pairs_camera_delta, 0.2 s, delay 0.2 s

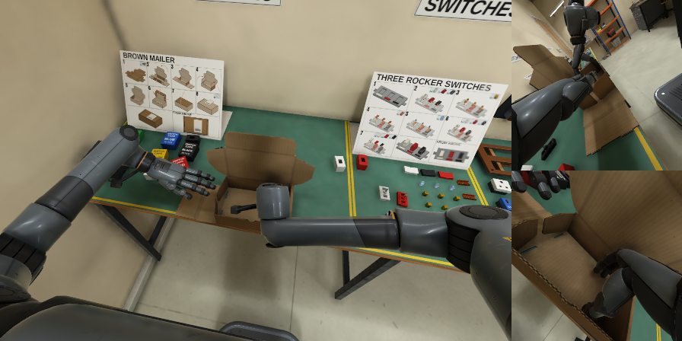R 32 120 732, 4 67 74, 2 -74 67, 67, tips 17 5 123, 27 88 125, 6 89 125, -16 88 121. L -229 73 752, 24 63 74, -96 3 29, 28, tips 58 -103 74, 33 -142 96, 6 -153 101, -22 -144 97. Base. Head 10 52. Camera 1514, 0 -62 -79

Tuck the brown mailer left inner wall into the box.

R: position x=+7 y=+30 z=+20 rotation rx=+0.2 ry=-0.2 rz=-0.1 grip=+1 thumb thumb_x=+0 thumb_y=+0 thumb_z=+0 index index_x=+0 index_y=+0 index_z=+0 middle middle_x=+0 middle_y=+1 middle_z=+0 ring ring_x=+0 ring_y=+0 ring_z=+0 | L: position x=+4 y=+6 z=-4 rotation rx=+0.0 ry=-0.7 rz=-0.1 index index_x=+0 index_y=+0 index_z=+0 middle middle_x=+0 middle_y=+1 middle_z=+0 ring ring_x=+0 ring_y=+0 ring_z=+0
